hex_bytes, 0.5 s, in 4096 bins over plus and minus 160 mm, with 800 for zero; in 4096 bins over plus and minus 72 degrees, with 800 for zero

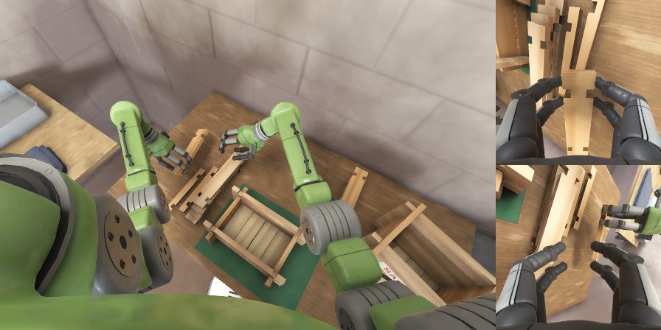R -61 665 438, -66 75 7, -74 -66 11, 37, tips 19 -26 146, 18 27 146, -18 27 147, -18 -27 146. L -250 736 417, 42 89 -16, -84 45 32, 44, tips 18 30 146, 18 -30 146, -18 -29 146, -18 30 146. Base. Head 13 60. Camera 831, 0 87 49, 100 0 0

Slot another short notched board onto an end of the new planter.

6F78668FE7B37AF853B498008008008008008008008008008008008006A737391F9A279476DC51800800800800800800800800800800800800800800800800800
